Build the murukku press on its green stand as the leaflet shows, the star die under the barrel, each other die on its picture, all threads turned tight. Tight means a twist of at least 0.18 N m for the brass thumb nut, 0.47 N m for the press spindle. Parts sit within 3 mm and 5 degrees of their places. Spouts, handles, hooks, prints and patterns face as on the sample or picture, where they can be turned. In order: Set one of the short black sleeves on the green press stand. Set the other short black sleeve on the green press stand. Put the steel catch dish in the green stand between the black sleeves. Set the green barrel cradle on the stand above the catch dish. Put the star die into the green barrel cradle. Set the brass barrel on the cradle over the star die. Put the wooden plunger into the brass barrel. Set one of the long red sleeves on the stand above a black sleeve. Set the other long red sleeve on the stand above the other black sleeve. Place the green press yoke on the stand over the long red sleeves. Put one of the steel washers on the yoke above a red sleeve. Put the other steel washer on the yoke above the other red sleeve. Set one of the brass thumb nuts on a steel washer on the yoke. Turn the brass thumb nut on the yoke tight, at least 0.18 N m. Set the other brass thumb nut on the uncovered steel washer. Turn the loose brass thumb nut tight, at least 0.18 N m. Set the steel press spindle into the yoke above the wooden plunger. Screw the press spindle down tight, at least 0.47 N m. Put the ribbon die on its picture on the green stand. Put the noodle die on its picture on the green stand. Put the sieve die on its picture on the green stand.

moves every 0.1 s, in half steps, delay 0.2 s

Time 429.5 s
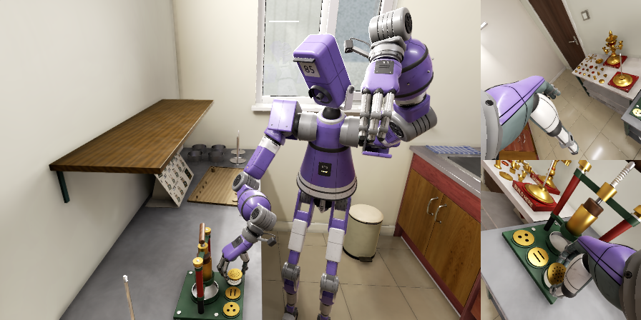C522 R495686441498600500406498467044t515515624i524574625m506574625r490543555e506643524 L567542396500600500539500592096t515512623i521394624m504394625r487393622e619550443

R496506502
R494514501501502498500
R496516502
R499512502
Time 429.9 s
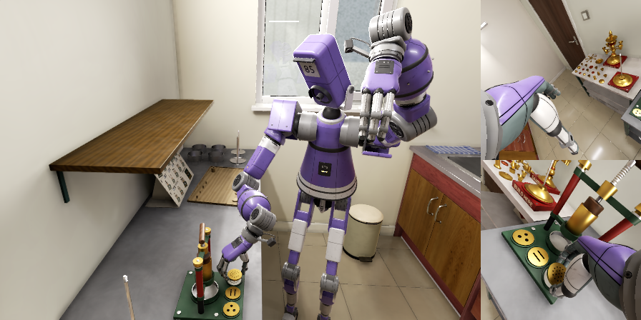C522 R495688441499600500405499468044t515515624i524574625m506574625r490543555e506644525 L567542396500600500539500592096t515512623i521394624m504394625r487393622e619550443

R500508500
hold
hold
hold
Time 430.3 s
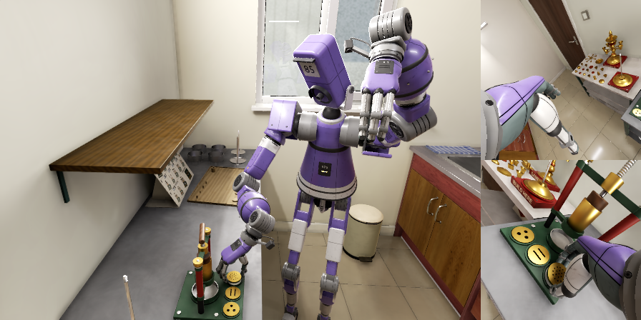C522 R495690441499600500405499468044t515515624i524574625m506573625r490543555e507644525 L567542396500600500539500592096t515512623i521394624m504394625r487393622e619550443

Rt500506500i499497500m500497500
Rt501500500i500500501m500499500
Rt500499500i500501500m500501500
Rt500499500i500502500m500502500
Rt500499500i500502499m500503500
